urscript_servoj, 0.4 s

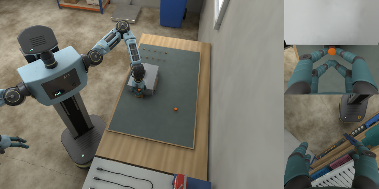R joints 48 111 -28 132 -65 97 120, 297 -369 232, 0 0 -100, 0 100 0, 112, tips 19 -66 131, 19 66 131, -19 66 131, -19 -66 131. L joints 46 112 -60 133 -87 71 62, 296 407 76, 0 0 -100, 79 61 0, 10, tips 18 14 129, 19 -12 130, -19 -4 130, -19 5 130. Torso joints 690. Base. Camera 949 -100 1135, -47 39 -80, 63 78 1
servoj([0.8449, 1.9435, -0.4894, 2.2973, -1.1261, 1.6870, 2.0869]) # right
rq_move(0) # right
set_thumb([0.019, -0.066, 0.131]) # right
set_index([0.019, 0.066, 0.131]) # right
set_middle([-0.019, 0.066, 0.131]) # right
set_ring([-0.019, -0.066, 0.131]) # right
servoj([0.8044, 1.9570, -1.0544, 2.3203, -1.5168, 1.2423, 1.0841]) # left
rq_move(232) # left
set_thumb([0.018, 0.014, 0.129]) # left
set_index([0.019, -0.012, 0.130]) # left
set_middle([-0.019, -0.004, 0.130]) # left
set_ring([-0.019, 0.005, 0.130]) # left
set_torso([0.690])
set_base([0.000, 0.000, 0.0000])

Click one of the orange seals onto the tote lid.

servoj([0.8454, 1.9444, -0.4913, 2.2983, -1.1266, 1.6854, 2.0866]) # right
servoj([0.8105, 1.9650, -1.0515, 2.3201, -1.5055, 1.2435, 1.0754]) # left
rq_move(255) # left
set_thumb([0.019, -0.015, 0.112]) # left
set_index([0.019, 0.030, 0.096]) # left
set_middle([-0.019, 0.036, 0.092]) # left
set_ring([-0.019, -0.035, 0.093]) # left
